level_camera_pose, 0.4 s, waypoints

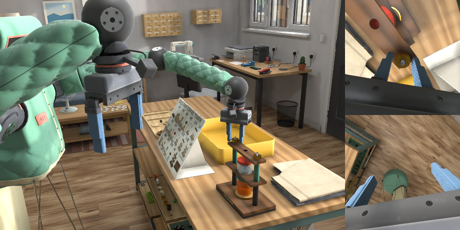R -110 223 564, 0 100 0, -45 0 -89, 110. L 228 509 1178, 0 100 0, -86 0 51, 38. Base. Camera 742, -1 32 95, 100 5 0
R472556391500600500455500411110 L557627544500600500414500551038 B500500500

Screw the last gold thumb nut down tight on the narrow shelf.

L557627545500600500413500550020
